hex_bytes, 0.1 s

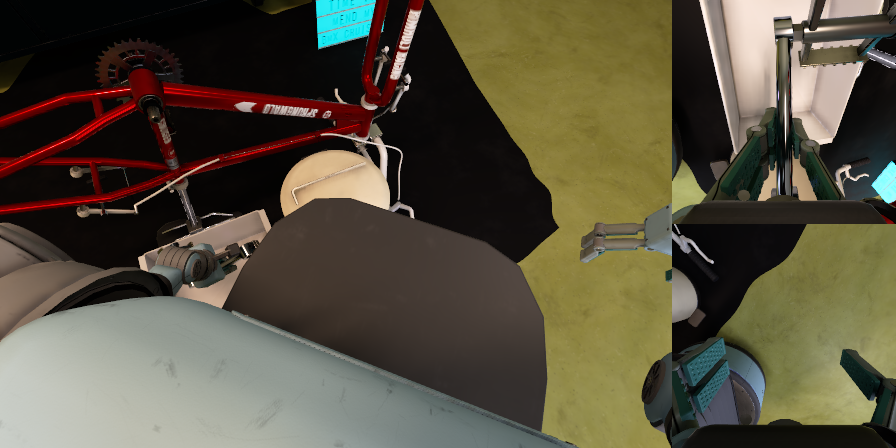R 475 562 197, 0 100 0, 94 0 -35, 120. L -273 839 287, 5 95 32, -45 -26 85, 14. Camera 1072, 0 90 43, 100 0 0

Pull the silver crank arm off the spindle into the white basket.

80080080080080080000084C7BC8D880683775FFFB
